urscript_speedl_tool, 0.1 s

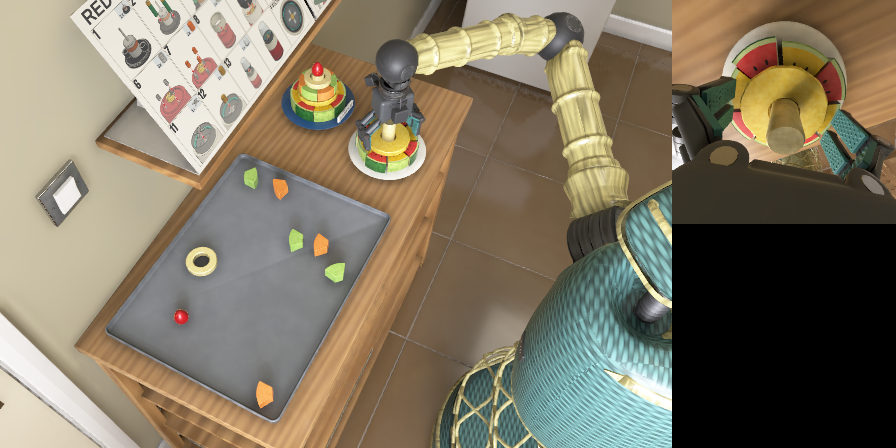R 135 1114 972, 1 100 1, 93 -1 37, 112. Camera 2036, 1 84 54, 100 -1 0

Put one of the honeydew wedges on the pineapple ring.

speedl(in_tool([-0.013, -0.026, -0.065, 0.00, 0.00, 0.26]), a=5)
rq_move(1)
